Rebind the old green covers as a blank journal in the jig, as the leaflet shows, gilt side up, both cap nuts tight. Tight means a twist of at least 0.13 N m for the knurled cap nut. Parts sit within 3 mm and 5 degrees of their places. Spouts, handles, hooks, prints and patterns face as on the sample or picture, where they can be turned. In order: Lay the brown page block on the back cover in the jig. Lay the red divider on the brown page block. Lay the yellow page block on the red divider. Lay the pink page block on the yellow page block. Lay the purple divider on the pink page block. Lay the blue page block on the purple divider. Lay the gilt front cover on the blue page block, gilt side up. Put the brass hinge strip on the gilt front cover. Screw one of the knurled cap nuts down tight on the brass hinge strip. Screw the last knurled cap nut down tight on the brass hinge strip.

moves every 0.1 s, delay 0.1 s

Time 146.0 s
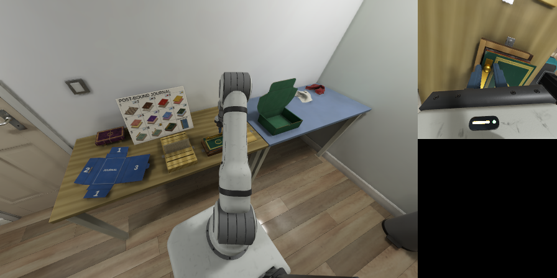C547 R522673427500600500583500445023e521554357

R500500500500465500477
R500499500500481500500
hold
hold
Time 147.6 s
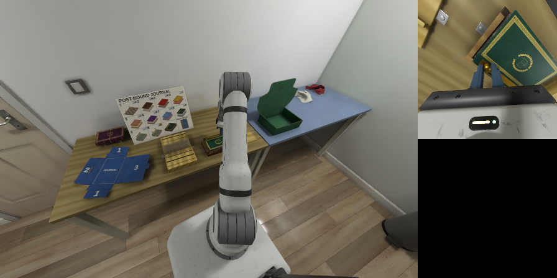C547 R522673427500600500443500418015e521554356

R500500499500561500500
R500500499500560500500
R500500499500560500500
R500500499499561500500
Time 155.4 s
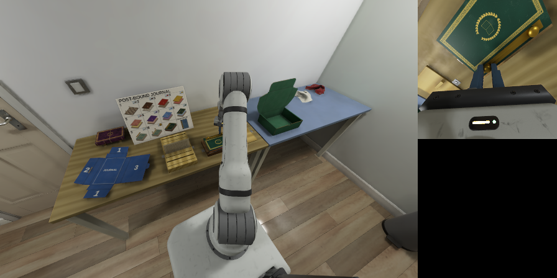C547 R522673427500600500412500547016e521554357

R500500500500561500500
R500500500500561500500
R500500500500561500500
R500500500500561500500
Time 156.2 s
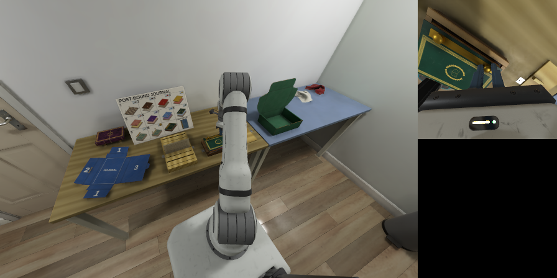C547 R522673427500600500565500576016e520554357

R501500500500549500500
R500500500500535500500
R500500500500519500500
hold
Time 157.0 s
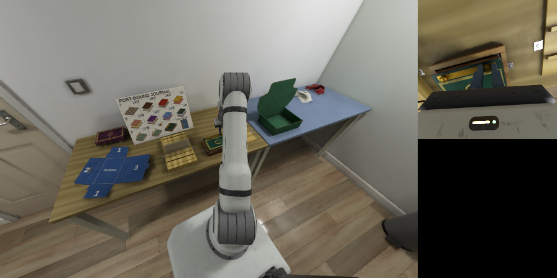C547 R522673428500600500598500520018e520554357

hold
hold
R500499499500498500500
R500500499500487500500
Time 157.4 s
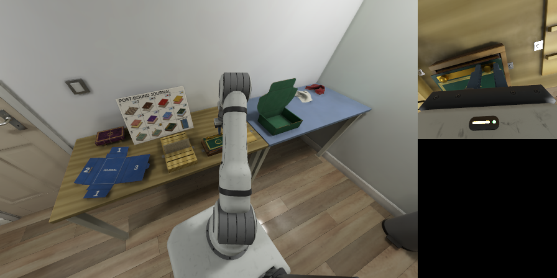C547 R522673427500600500598500520024e520554357

R500500500500474500500
R500500500500459500500
R500499500500446500500
R500499500500440500500
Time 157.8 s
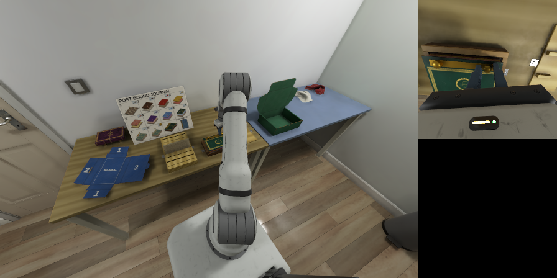C547 R522673427500600500579500561024e520554357

R500500500500439500500
R500500500500439501500
R500500499500440501500
R500500499500440500500
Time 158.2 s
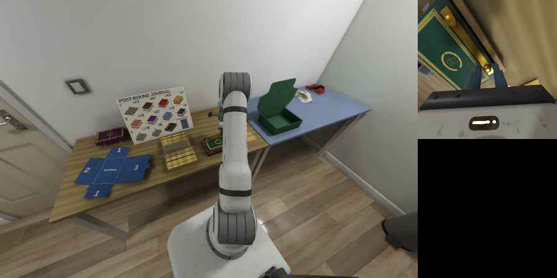C547 R522673427500600500490500600024e521554357

R500500499500439500500
R500500500500439500500
R500500500500439500500
R500499500500439500500
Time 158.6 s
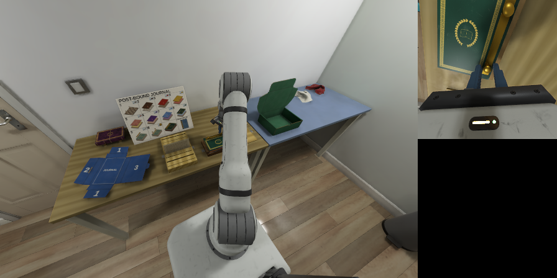C547 R522673427500600500416500554024e521554357

R500499500500439500500
R501500500500439500500
R501500500500439500500
R500500500500440500500
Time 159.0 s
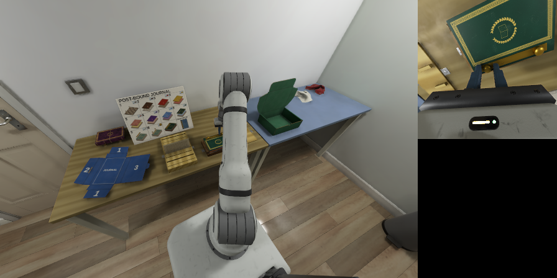C547 R522673427500600500405500468024e521554357

R500499500501440500500
R500500500501439500500
R500500500500439500500
R500500499500439500500
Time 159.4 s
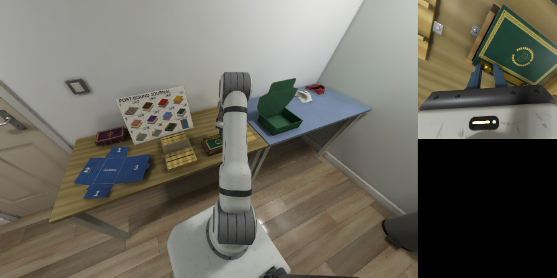C547 R522673427500600500465500406024e521554357

R500500500500439500500
R501499500500439500500
R500500500500439500500
R500500500500439500500
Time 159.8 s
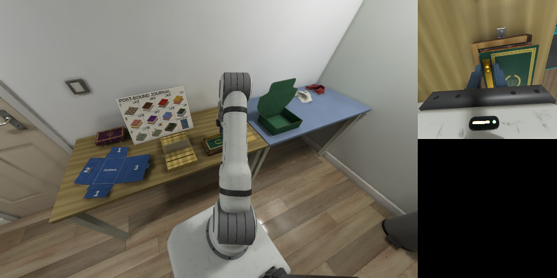C547 R522673427500600500552500415024e521554357

R500500500500442500500
R500499500501452500500
R500499500501465500476
R500499500500481500500
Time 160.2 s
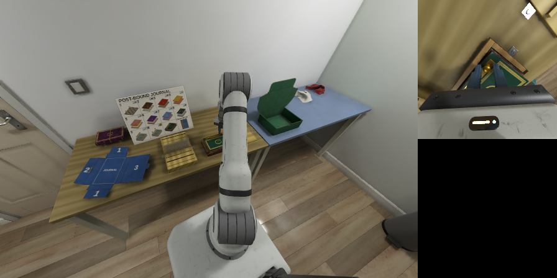C547 R522673427500600501595500469024e521554357

hold
R500500500500499500500
R500500500
hold
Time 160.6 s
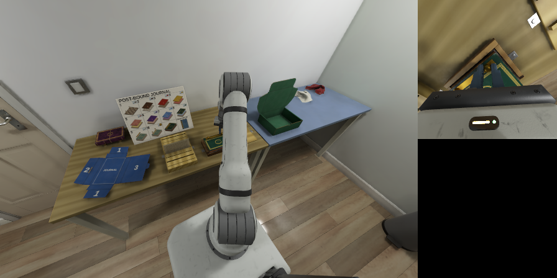C547 R522673427500600500597500475015e521554357

R500500500500502500500
R500500500500513500500
R500500500500526500500
R500500500500542500500
R500500500500554500500
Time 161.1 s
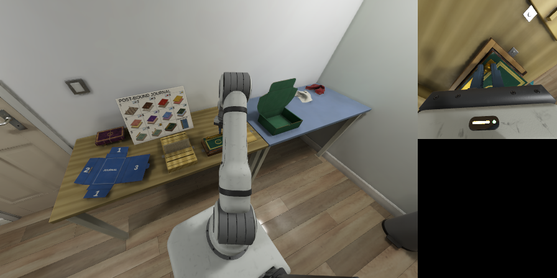C547 R522673427500600500587500450015e521554357

R500500499500559500500
R500500499500560500500
R500500499500561500500
R500500499500561500500
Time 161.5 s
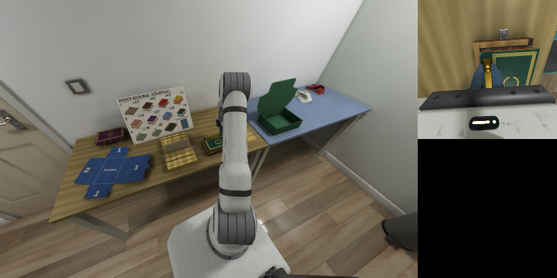C547 R522673427500600500518500402015e521554356

R500500499500561500500
R500500499500561500500
R500500499500561500500
R500500499500561500500
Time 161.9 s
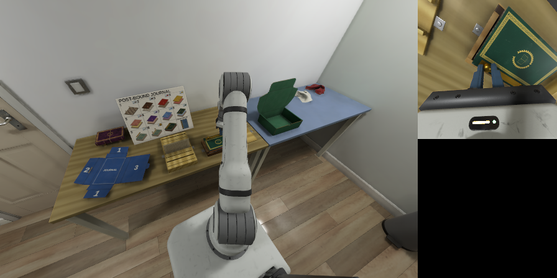C547 R522673427500600500434500425015e521554356

R500500499500561500500
R500500499500561500500
R500500499500561500500
R500500499500561500500
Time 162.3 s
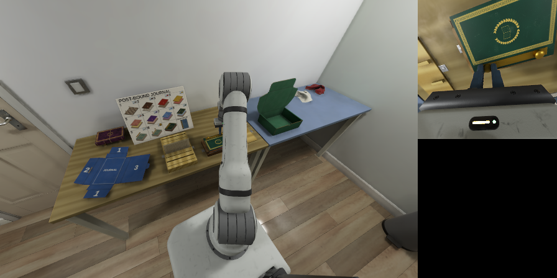C547 R522673427500600500400500505015e520554356

R500500499500560500500
R500500500500560500500
R500500500500561500500
R500500500500561500500
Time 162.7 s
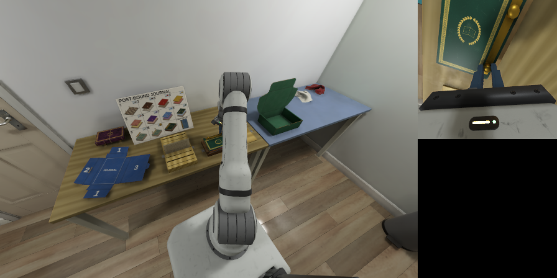C547 R522673427500600500432500573015e520554357

R500500500500561500500
R500500500500561500500
R500500500500561500500
R500500500500561500500
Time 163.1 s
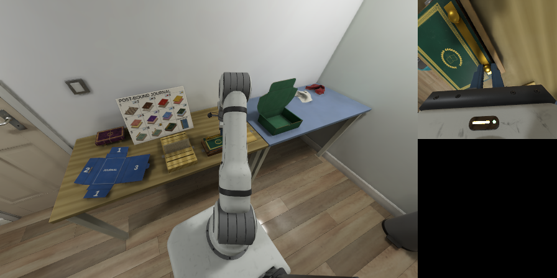C547 R522673427500600500515500599015e520554357

R500500500500561500500
R500500500500559500500
R500500500500548500500
R500500500500535500500
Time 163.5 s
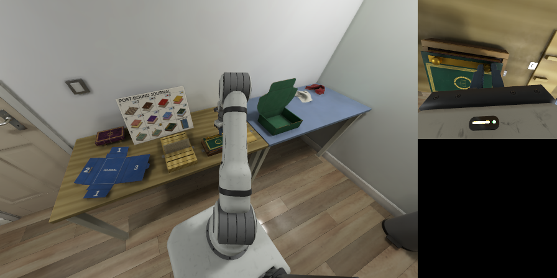C547 R522673427500600500591500542015e521554357

R500500500500519500500
hold
R500500500500501500500
hold
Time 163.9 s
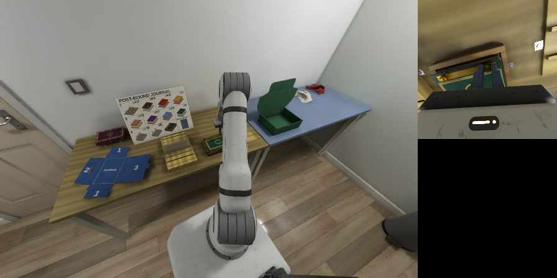C547 R522673427500600500598500520015e521554357

hold
R500500500500500500510
R500500500500500500509
hold
hold
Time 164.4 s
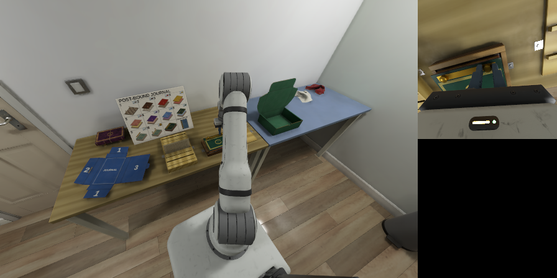C547 R522673427500600500598500519023e521554357

R500500500500498500500
R500500500500487500500
R500500500500474500500
R500499500500458500500
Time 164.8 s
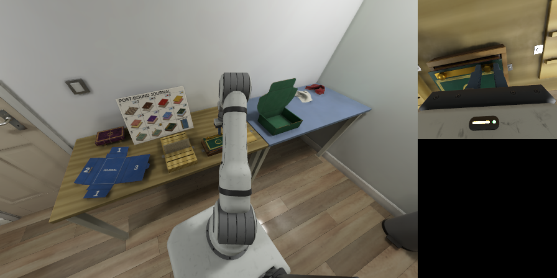C547 R522673427500600500595500532024e521554357

R500499500500446500500
R500500500500441500500
R500500500500440500500
R500500499500439500500
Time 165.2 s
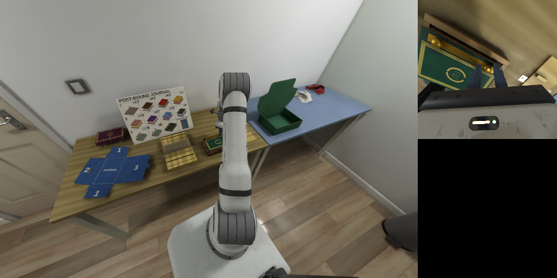C547 R522673427500600500534500594024e520554357

R500500499500439501500
R500500499500439501500
R500500500500439500500
R500499500500439500500
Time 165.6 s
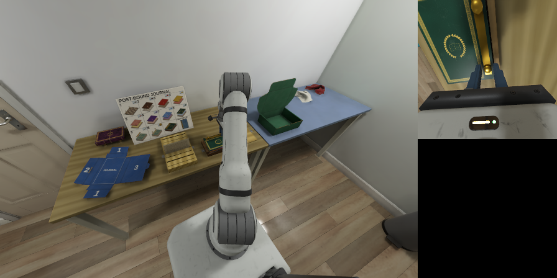C547 R522673427500600500448500585024e520554357

R500499500500439500500
R501500500500440500500
R501500499500440500500
R500500499500439500500
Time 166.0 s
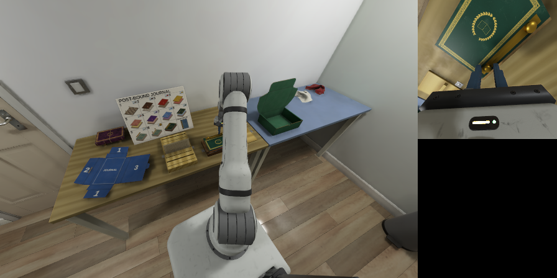C547 R522673427500600500401500513024e521554357

R500500500500439500500
R500500500500439500500
R500500500500439500500
R500499500501439500500
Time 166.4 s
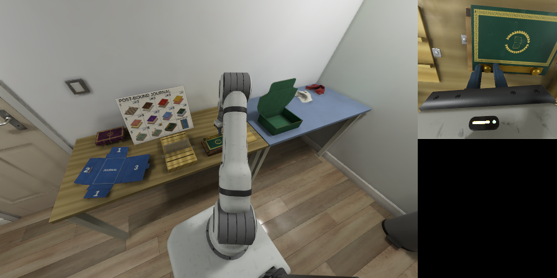C547 R522673427500600500428500430024e521554357

R500499500501439500500
R501500500500439500500
R501500500500440500500
R500500500500440500500
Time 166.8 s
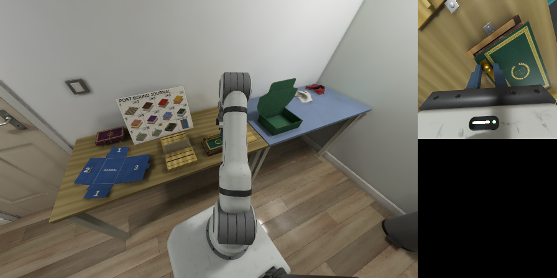C547 R522673427500600500510500400024e521554357

R500499500500439500500
R500500500500439500500
R500500501500441500500
R500500500500452500500
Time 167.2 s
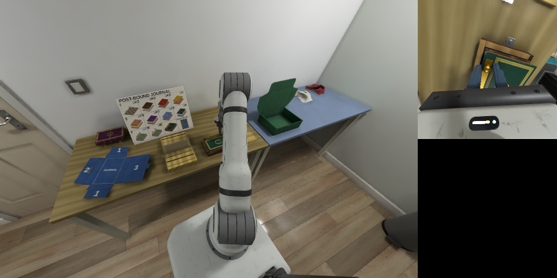C547 R522673427500600500583500445024e521554357

R499499500500465500476
R500500500501481500500
hold
R500500500500499500500
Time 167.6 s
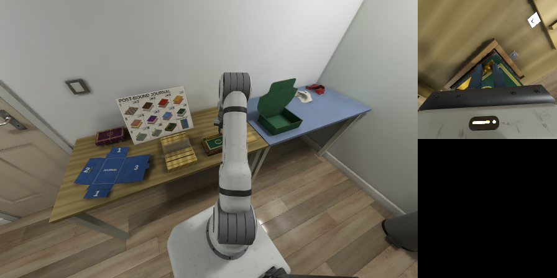C547 R522673427500600501597500475016e521554357

hold
hold
R500499499500502500500
R500499499500513500500
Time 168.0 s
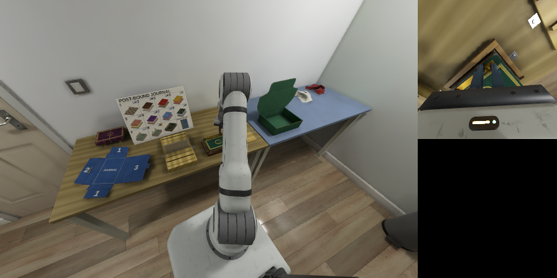C547 R522673427500600500597500474015e521554357

R500499499500526500500
R501499499500542500500
R501499499500554500500
R500499499500559500500
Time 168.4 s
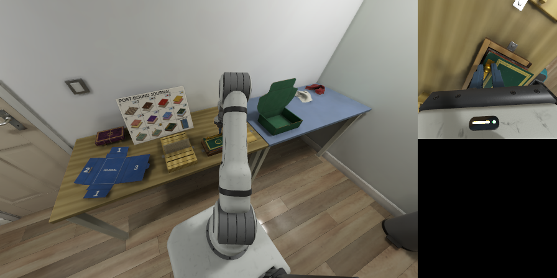C547 R522673427500600500567500426015e521554357

R500500499500560500500
R500500499500561500500
R500499499500561500500
R500499499500561500500
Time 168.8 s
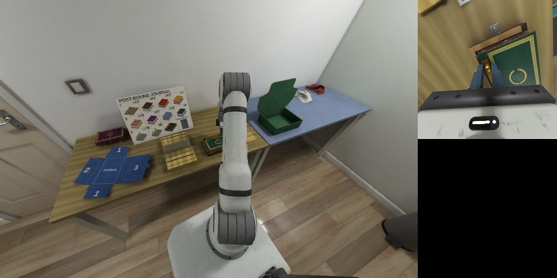C547 R522673427500600500495500400015e521554357

R500499499500561500500
R500499500500561500500
R500499500500561500500
R500499500500561500500
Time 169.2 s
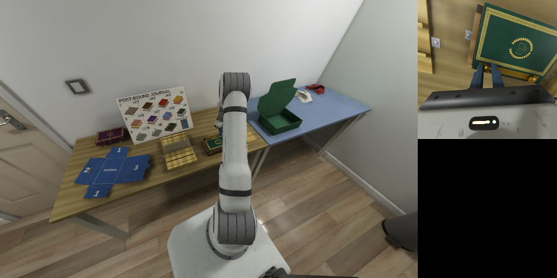C547 R522673427500600500413500451015e520554357

R500499500500561500500
R500499500500561500500
R500499500500561500500
R500499500500561500500
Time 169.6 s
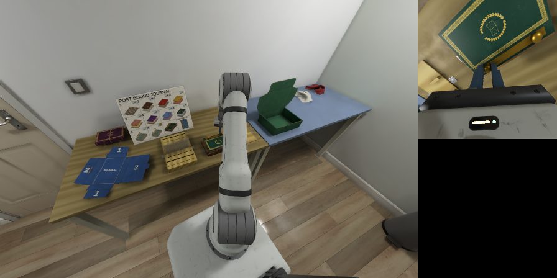C547 R522673427500600500407500537015e521554357

R500499500500561500500
R500499500500561500500
R500499500500561500500
R500499500500561500500
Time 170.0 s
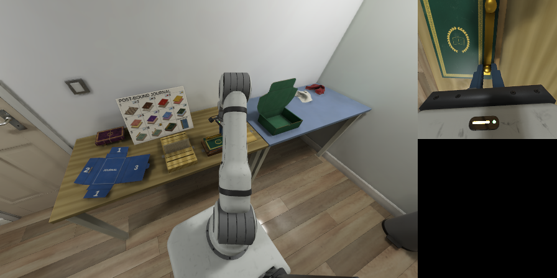C547 R522673427500600500471500596015e521554357

R500499500500561500500
R500499500500561500500
R500499500500561500500
R500499500500561500500
